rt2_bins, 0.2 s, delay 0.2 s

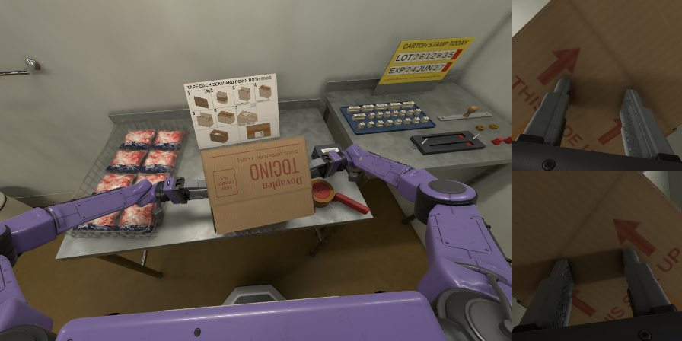R 510 -206 170, -28 96 -1, 2 1 100, 51. L 462 135 172, -1 -100 0, -2 0 -100, 50. Base. Head -4 54. Camera 124 -5 732, 58 -4 -81, -7 -100 0

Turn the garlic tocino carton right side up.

0 128 127 129 112 179 115 119 130 127 129 129 183 137 119 128 128 128 128 128
